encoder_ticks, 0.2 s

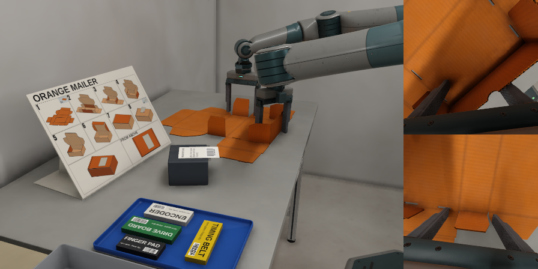R joints 84 10 -104 46 96 -74 -58, 778 -120 806, 0 0 -100, 100 7 0, 110. L joints 76 17 -94 92 76 -83 46, 589 22 793, 1 2 -100, -51 -86 -2, 109. Torso joints 690. Base. Camera 152 1242 1292, 48 -79 -37, -86 -52 -1
3002,2165,860,2574,3144,1201,1387,110,2917,2240,977,3094,2910,1098,2570,109,690,0,0,2048

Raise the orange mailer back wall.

3004,2180,862,2607,3142,1202,1392,107,2901,2241,973,3077,2906,1118,2550,110,688,0,0,2048
